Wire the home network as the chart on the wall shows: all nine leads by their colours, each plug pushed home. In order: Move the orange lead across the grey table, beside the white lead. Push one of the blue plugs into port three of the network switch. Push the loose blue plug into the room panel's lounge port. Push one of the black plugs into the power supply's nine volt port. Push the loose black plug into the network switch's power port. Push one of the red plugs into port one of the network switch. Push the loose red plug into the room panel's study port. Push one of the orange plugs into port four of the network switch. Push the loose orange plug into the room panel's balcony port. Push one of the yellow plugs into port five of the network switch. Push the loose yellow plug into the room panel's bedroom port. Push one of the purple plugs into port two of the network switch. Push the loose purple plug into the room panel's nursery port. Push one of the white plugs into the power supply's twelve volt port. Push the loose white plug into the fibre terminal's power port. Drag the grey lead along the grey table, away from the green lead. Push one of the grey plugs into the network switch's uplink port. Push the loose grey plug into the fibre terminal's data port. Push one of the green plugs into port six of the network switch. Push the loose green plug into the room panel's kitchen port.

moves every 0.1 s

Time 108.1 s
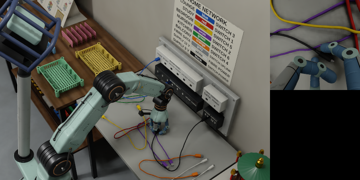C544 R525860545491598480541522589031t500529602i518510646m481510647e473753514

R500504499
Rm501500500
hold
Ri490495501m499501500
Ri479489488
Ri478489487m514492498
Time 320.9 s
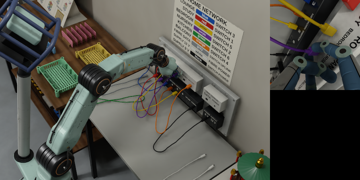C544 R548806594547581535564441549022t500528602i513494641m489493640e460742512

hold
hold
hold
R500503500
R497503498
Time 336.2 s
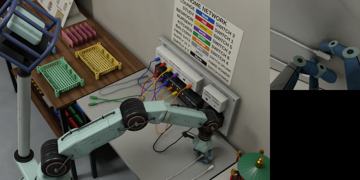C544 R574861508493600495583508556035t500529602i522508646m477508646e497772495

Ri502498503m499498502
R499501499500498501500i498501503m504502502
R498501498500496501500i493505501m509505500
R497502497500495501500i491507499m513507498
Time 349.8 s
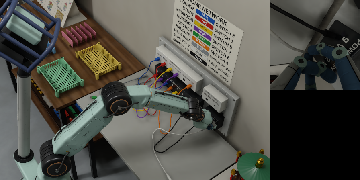C544 R587836537548581533566442547020t500528602i507490637m491490638e481751496

R508498506
R501501501500500500500
R500500500500500500500
Ri482507492m516508495
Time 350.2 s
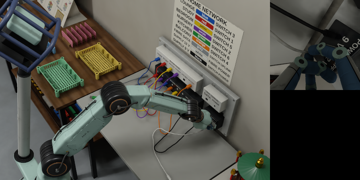C544 R586837537549580534566441547019t500528602i507491638m492491638e480750496

Ri482505491
hold
hold
R497499498501500498500
R492499495
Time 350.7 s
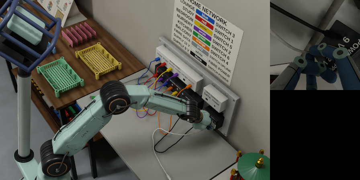C544 R585837536550580535565439546016t500528602i507494639m492495640e479750496

R493499496
hold
hold
hold
Ri504503501m496503500
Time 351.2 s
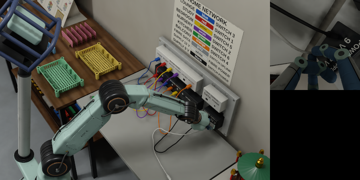C544 R584837536550579535565439546014t500528602i507497641m491498642e478748495

Ri512507501m489506499
Ri511506499
Ri512508501m488508500
Ri507507504m494507504
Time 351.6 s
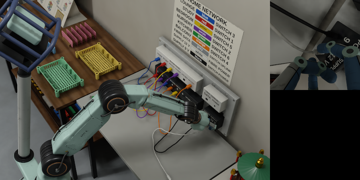C544 R584836536550579535564439546029t500528602i518505641m480505641e478748495

Ri503506505m499506505
Ri500504505m502503505
Ri498502502
Ri498501501m503500501
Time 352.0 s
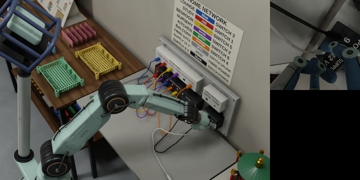C544 R584836536550579535564439546032t500528602i519510646m481510646e478748495

hold
hold
R495492496
R490483491500501500500
R482476484499503501500
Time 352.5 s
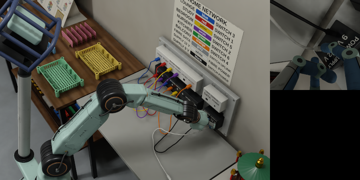C544 R583834535550579535564439546031t500529602i519510646m482510646e475745494

R477474479498505502500
R475477477497510505500
R476483477497514507500
R477488477496517509500
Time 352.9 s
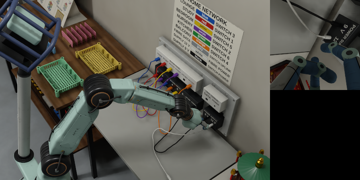C544 R571823524550583525574444538031t500528602i518510646m482510646e464736491

R478490477496519510500
R478492477496522512500
R479494477496524513500
R481497477497525513500
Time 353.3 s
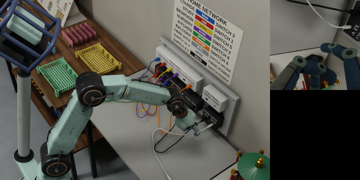C544 R562820515542591509589457518031t500528602i518510646m482510646e458733490

R482499478499525513500
R483501478500525513500
R484503479501524513500
R485505478503525513500
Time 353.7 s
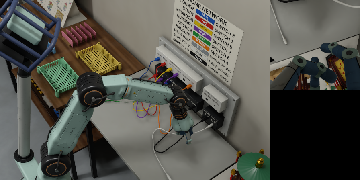C544 R553821503522597495595478479031t500528602i518510646m482510646e459734490

R485506478504524513500
R485508478505524512500
R486509478506524511500
R486512477507524511500
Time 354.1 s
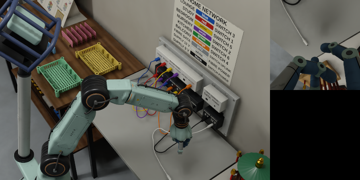C544 R547823495505600498585495448031t500528602i518510646m482510646e463735487

R485515476508524511500
R485519475509523509500
R485523475509522508500
R486528478507518506500
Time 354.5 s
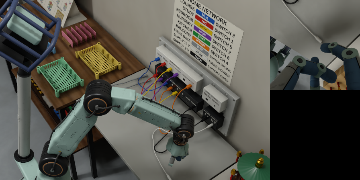C544 R539832484490599514558517420031t500529602i518510646m482510646e466736482

R489530483505512504500
R493527490502506502500
R497520495500502500500
R499511499
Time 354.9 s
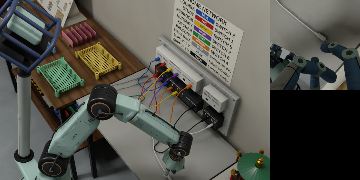C544 R536843479489597519547522415031t500528602i518510646m482510646e470739479

R499503500500500500500
hold
hold
R500507504
